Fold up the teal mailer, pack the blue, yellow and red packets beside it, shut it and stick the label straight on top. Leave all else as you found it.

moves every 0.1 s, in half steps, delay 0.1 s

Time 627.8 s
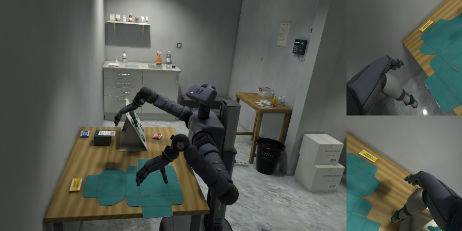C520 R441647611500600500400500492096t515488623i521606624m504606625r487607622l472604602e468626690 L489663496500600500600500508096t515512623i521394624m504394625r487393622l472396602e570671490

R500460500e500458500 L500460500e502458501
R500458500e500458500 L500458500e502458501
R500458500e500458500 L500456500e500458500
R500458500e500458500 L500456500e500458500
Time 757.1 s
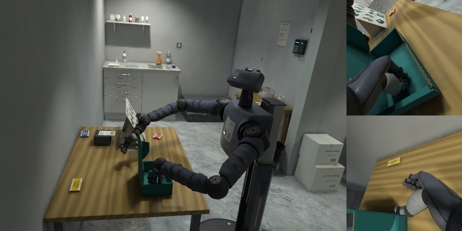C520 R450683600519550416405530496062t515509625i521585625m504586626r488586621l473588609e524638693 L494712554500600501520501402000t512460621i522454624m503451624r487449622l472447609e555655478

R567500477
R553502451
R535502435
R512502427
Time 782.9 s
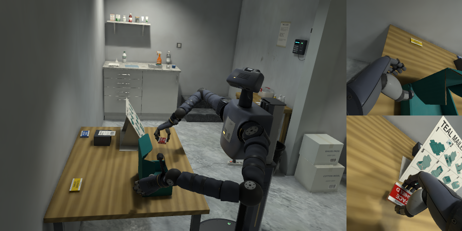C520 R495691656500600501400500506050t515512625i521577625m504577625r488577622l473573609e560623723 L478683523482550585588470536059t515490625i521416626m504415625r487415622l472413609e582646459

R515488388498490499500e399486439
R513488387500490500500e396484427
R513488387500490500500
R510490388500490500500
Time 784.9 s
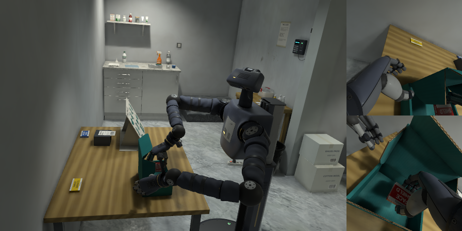C520 R491687566500600500402500478050t515512624i521577625m504577625r488577621l473573609e508620650 L478683523482550585588470536059t515490625i521416626m504415625r487415622l472413609e582646459

R487572500501502498500
R491590500e500552487
R496586498e502548488
R500570500e503540490
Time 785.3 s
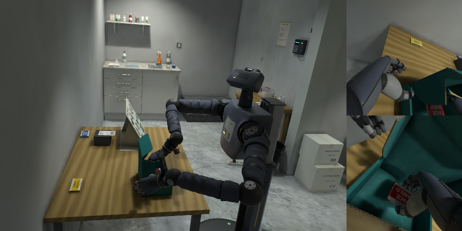C520 R490699566501600500402501479050t515512624i521577625m504577625r488577621l473573609e508627649 L478683523482550585588470536059t515490625i521416626m504415625r487415622l472413609e582646459

R502548501e503528495
R500524500e501512498
hold
hold
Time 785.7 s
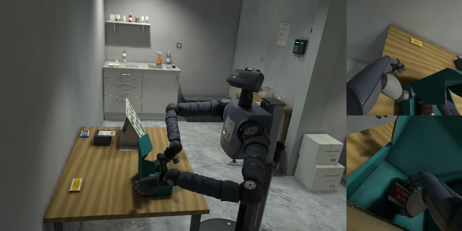C520 R490711566501600500402501479050t515512624i521577625m504577625r488577621l473573609e508634647 L478683523482550585588470536059t515490625i521416626m504415625r487415622l472413609e582646459

hold
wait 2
R502498501
hold
L500500500
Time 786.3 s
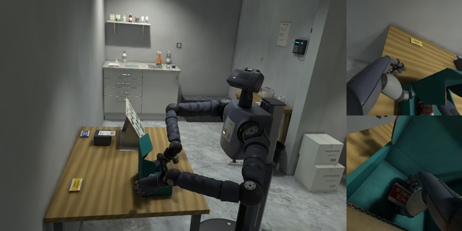C520 R490711566501600500402501479050t515512624i521577625m504577625r488577621l473573609e508633647 L478683523482550585588470536059t515490625i521416626m504415625r487415622l472413609e582646459

hold
Rt501513499m500496499r500499500
hold
Rt500506500i500497500m500498500
Rt499500500i500499500m500500501r500499500
Rt500499500i500502500m500502500r500501500l500502500
Rt500498500i500503500m500503500r500503500l500503500
Rt500497500i500504500m500504500r500505500l500505500
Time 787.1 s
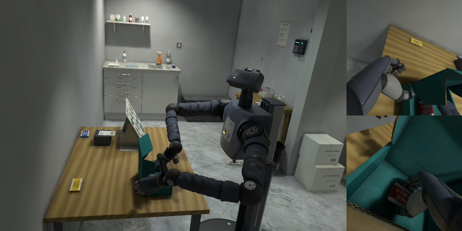C520 R490710566500600500402501479053t515510624i521578625m504578626r488577621l473573609e508633647 L478683523482550585588470536059t515490625i521416626m504415625r487415622l472413609e582646459

Rt500493500i500508500m500509500r500510500l500512500
Rt500496500i500508500l500514500
hold
Rt500501500
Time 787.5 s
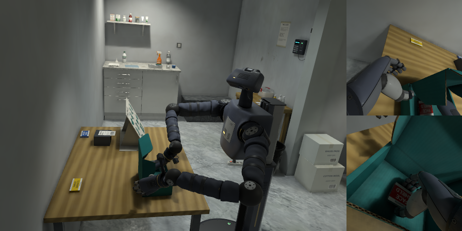C520 R490710566500600500402501479066t515505624i521585625m504586626r488586622l472586610e508633647 L478683523482550585588470536059t515490625i521416626m504415625r487415622l472413609e582646459

hold
R500476500 L500476500
R500432500 L500434500
R504398502e496438516 L500400500e498464492
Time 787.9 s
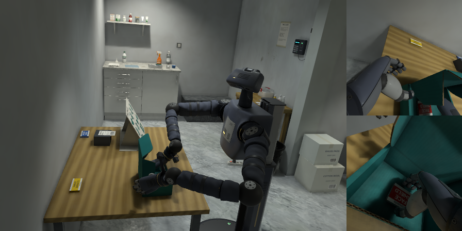C520 R489707566501600500402501479067t514506624i521588625m504588626r488588621l473590609e508633647 L478680523482550585588470536059t515490625i521416626m504415625r487415622l472413609e582646459

R513390505e499432515 L502390501e495460493
R530402512500498500500e501440523 L502416501
R550426525500496500500e504454531 L500460500
R554438540501496498500e507458542
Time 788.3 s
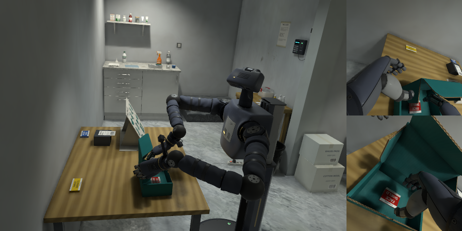C520 R494685568500600500402500478067t514506624i521588625m504588626r488588621l473590609e508620651 L478661523482550585588470536059t515490625i521416626m504415625r487415622l472413609e581639457

R541434551501496498500
R520428560500496500500
R501426566500494500500
R485428567501494498500
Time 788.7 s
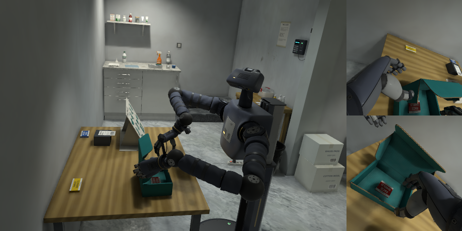C520 R501671579500600500403500475067t514506624i521588625m504588626r488588621l473590609e510611662 L478661523482550585588470536059t515490625i521416626m504415625r487415622l472413609e581639457

R475430564501496498500e534464581
R469432563500496500500e537468574 L500500500
R464434563500494500500
R460436562
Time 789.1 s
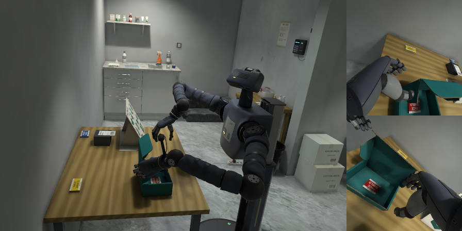C520 R496656593500600500404500471067t514506624i521588625m504588626r488588621l473590609e517604679 L478661523482550585588470536059t515490625i521416626m504415625r487415622l472413609e581638457

R455438562500496500500
R463452548500496500500
R481476524
R495494504
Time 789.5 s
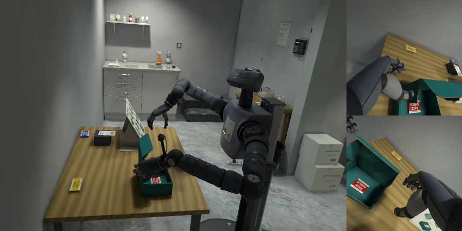C520 R488645604500600500405500468067t514506624i521588625m504588626r488588621l473590609e525602692 L478661523482550585588470536059t515490625i521416626m504415625r487415622l472413609e581638457

hold
hold
hold
hold
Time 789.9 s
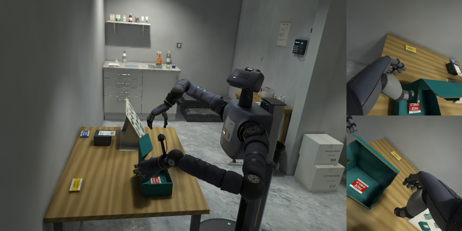C520 R487645604500600500405500468067t514506624i521588625m504588626r488588621l473590609e525602692 L478661523482550585588470536059t515490625i521416626m504415625r487415622l472413609e581638457

L504496502
R500502500
hold
hold
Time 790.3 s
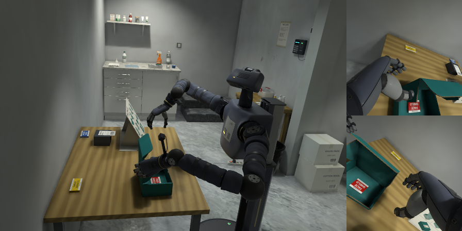C520 R487645604500600500405500468067t514506624i521588625m504588626r488588621l473590609e525602692 L478660523482550585588470536059t515490625i521416626m504415625r487415622l472413609e581638457

hold
R500496500 L500496500
R500486500e501482498 L502486501e500486500
R500472500e501466498 L502472501e500472500
R502460501e501456498 L500458500e500458500
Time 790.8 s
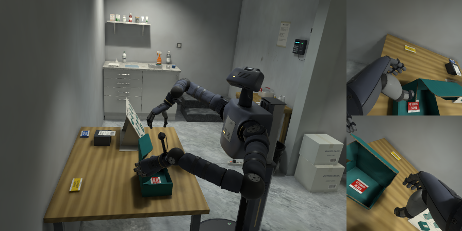C520 R487643604500600500405500469067t514506624i521588625m504588626r488588621l473590609e525601692 L478658523482550585588470536059t515490625i521416626m504415625r487415622l472413609e581637457

R503450499e501454498 L500450500e500454500
R502446501e501454498 L500446500e500454500
R500448500e501454498 L500450500e500456500
R500454500e500456500 L500456500e500458500
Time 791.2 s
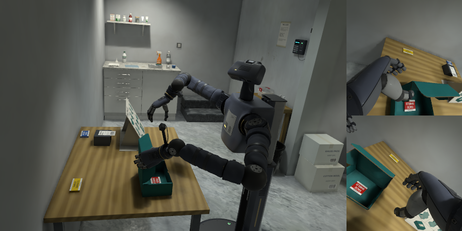C520 R488632604500600500405500469067t514506624i521588625m504588626r488588621l473590609e525591692 L478647523482550585588470536059t515490625i521416626m504415625r487415622l472413609e581628457

R500460500e498458499 L502458501e500458500
R500458500e498456499 L500456500e500456500
R500456500e500454500 L500456500e500454500
R500454500e500454500 L500456500e500454500
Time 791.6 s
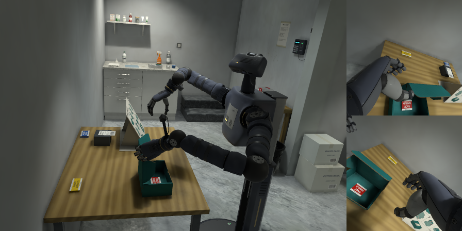C520 R487623604500600500405500469067t514506624i521588625m504588626r488588621l473590609e525582692 L478638523482550585588470536059t515490625i521416626m504415625r487415622l472413609e581619457

R502454501e500456500 L502456501e501454498
R502458501e500458500 L500456500e500456500
R500466500e498460499 L500466500e502460501
R500480500e498470499 L500478500e502470501
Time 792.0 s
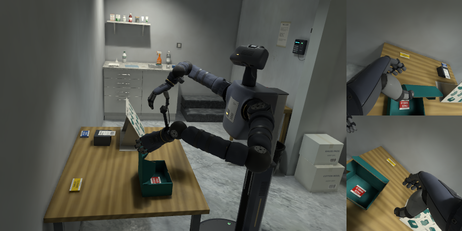C520 R488614604500600500405500468067t514506624i521588625m504588626r488588621l473590609e525572692 L478628523482550585588470536059t515490625i521416626m504415625r487415622l472413609e581609457

hold
L500500500
hold
hold
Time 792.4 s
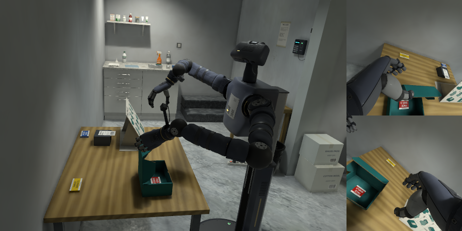C520 R488612604500600500405500468067t514506624i521588625m504588626r488588621l473590609e525569692 L478627523482550585588470536059t515490625i521416626m504415625r487415622l472413609e582605457

hold
B500500498
R500498500 B498500491
B495500478
R501498503 B493500463
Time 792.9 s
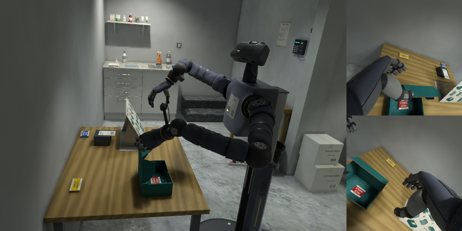C520 R488612605500600500405500469067t514506624i521588625m504588626r488588621l473590609e526569693 L478627524483550585589470535059t515490625i521416626m504415625r487415622l472413609e581605457

R503498506500500500500 L502498505 B491500451
L501498507 B489501441
B487501433
L501498503 B486501428
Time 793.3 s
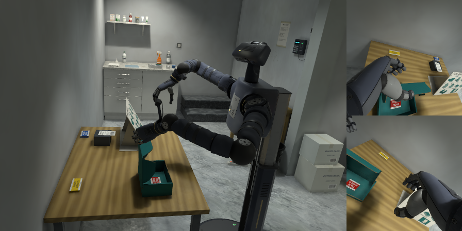C520 R494612623501600500402501482067t514506624i521588625m504588626r488588621l473590609e544569704 L474627544494550587593470523059t515490625i521416626m504415625r487415622l472413609e566605464

R502498501 B485501425
B485501423
B485501424
B486501428
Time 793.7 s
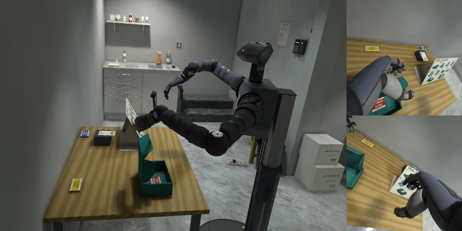C520 R510612649501600500400501504067t514506624i521588625m504588626r488588621l473590609e577569718 L473627577514550586595470502059t515490625i521416626m504415625r487415622l472413609e545605478

B487501433
B488501442
R499500497 B490501452
B493500464
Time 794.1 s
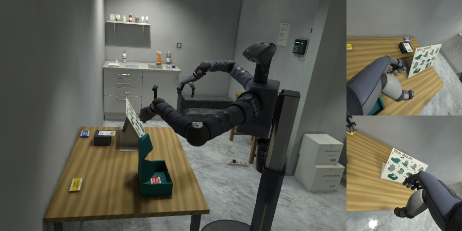C520 R530612669500600500403500524067t514506624i521588625m504588626r488588621l473590609e609569723 L478627606531550581594470483059t515490625i521416626m504415625r487415622l472413609e529605495

L499500497 B496500477
R496500498 L497502496 B499500490
R495500497 L496502495 B506500498
B517500500
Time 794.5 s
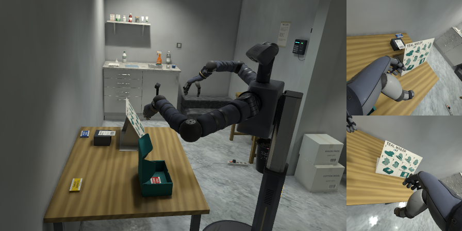C520 R538612676500600500405500532067t514506624i521588625m504588626r488588621l473590609e621569723 L482627617537550578592470476059t515490625i521416626m504415625r487415622l472413609e524605502

R496502500 B531500500
B543500500
L492506507 B553500500
B559500500
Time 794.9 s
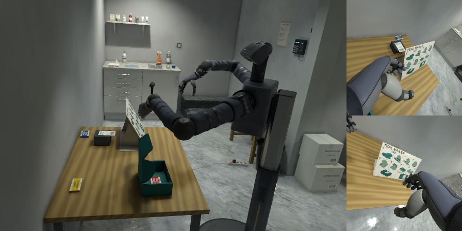C520 R528611680500600500405500531067t514506624i521588625m504588626r488588621l473590609e610569729 L472626621536550579593470476059t515490625i521416626m504415625r487415622l472413609e514605507

B563500500
B563500500
B561500500
B555500500
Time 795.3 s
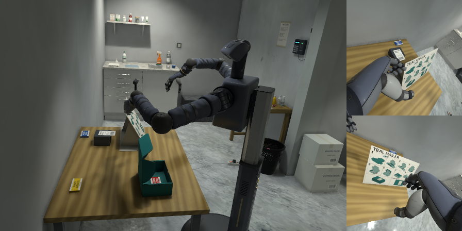C520 R504612693501600500405501531067t514506624i521588625m504588626r488588621l473590609e587569741 L448627634536550579592470476059t515490625i521416626m504415625r487415622l472413609e492605519

B547500500
B536500500
B523500501
hold
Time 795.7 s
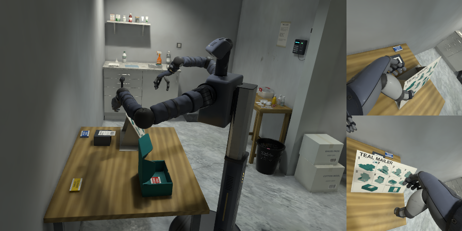C520 R485613704501600499405501531067t514506624i521588625m504588626r488588621l473590609e569569751 L429628644537550578592470476059t515490625i521416626m504415625r487415622l472413609e474605529

hold
hold
hold
hold
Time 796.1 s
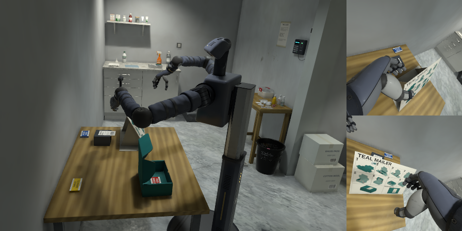C520 R485612704500600500405500531067t514506624i521588625m504588626r488588621l473590609e567569752 L429627644536550579592470476059t515490625i521416626m504415625r487415622l472413609e472605530

hold
hold
hold
hold
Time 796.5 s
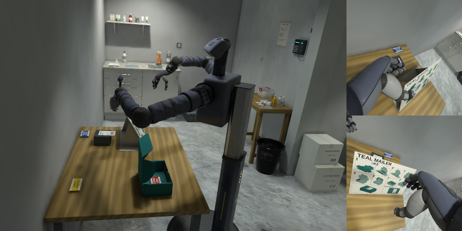C520 R484612704501600500405501531067t514506624i521588625m504588626r488588621l473590609e567569752 L428627645536550579592470476059t515490625i521416626m504415625r487415622l472413609e472605530

hold
hold
L483524468489498503500t500504500i500496500m500496501r500496500l500496500
L470546434480496508500
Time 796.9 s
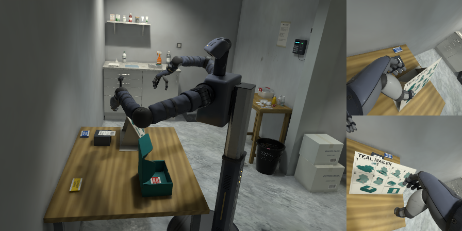C520 R484612704500600500405501531067t514506624i521588625m504588626r488588621l473590609e567569752 L428627644536550579592470476059t515490625i521416626m504415625r487415622l472413609e472605530

L465556418476494507500m500497500
L465556420476494507500
L463556421476494507500
L462556423476494507500
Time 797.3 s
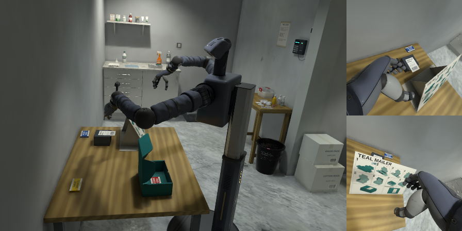C520 R484612704500600500405500531067t514506624i521588625m504588626r488588621l473590609e567569752 L421638629531564571595472485067t515494625i521412626m504412625r487411622l472410609e476604524

L463558424474494506500
L464558422473494508500
L464556422475494509500
L464556422476494507500
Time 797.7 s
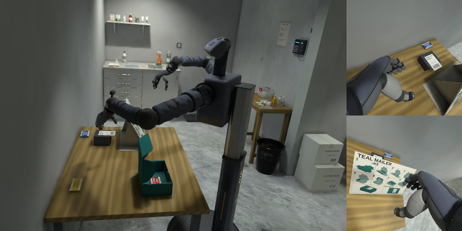C520 R484612704500600500405501531067t514506624i521588625m504588626r488588621l473590609e567569752 L413651612524577559597475494067t515494625i521412626m504412625r487411622l472410609e479603521

L463556424476494507500
L463558424475494509500
L463558424475494509500e500500500
L463556424476494507500
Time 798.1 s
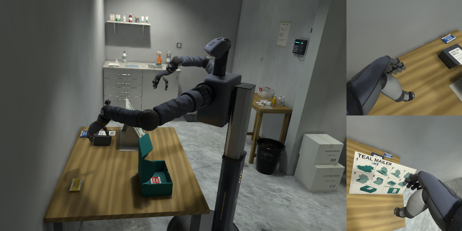C520 R484612704500600500405501531067t514506624i521588625m504588626r488588621l473590609e567569752 L405664595517588545598480502067t515494625i521412626m504412625r487411622l472410609e480604520

L463556424476494507500
L465560425475494509500
L463558424475494509500
L463558424475494509500
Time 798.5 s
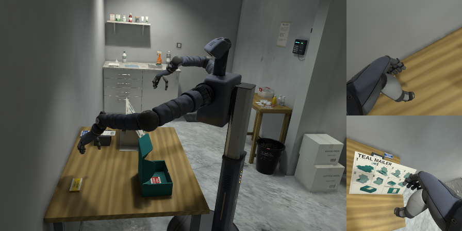C520 R484612704500600500405500531067t514506624i521588625m504588626r488588621l473590609e567569752 L397676578510595529599487509067t515494625i521412626m504412625r487411622l472410609e480605521

L463558424475494509500
L463558424476494507500
L463558424476494507500
L467554430476494507500
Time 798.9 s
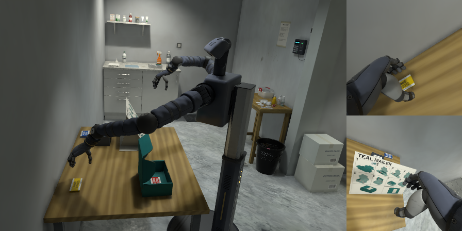C520 R484612704500600500405500531067t514506624i521588625m504588626r488588621l473590609e567569752 L389689561504599511599494515067t515494625i521412626m504412625r487411622l472410609e478610524

L480534457484496505500
L492512485
L498500499499500502500
Le497492501
